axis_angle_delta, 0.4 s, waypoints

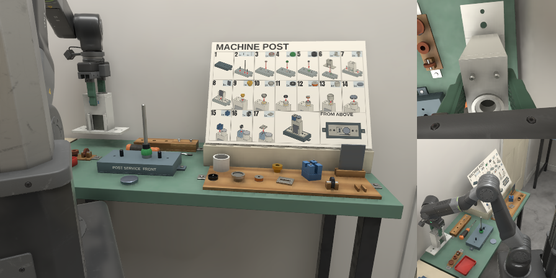R 533 -157 149, -1 0 -100, 82 -57 -1, 44. Camera -490 -96 303, 88 -39 -28, -40 -91 -1

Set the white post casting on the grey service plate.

position: -5.1 -1.6 8.2; rotation: -0.36 -0.63 0.69 0.7; gripper: 3.4
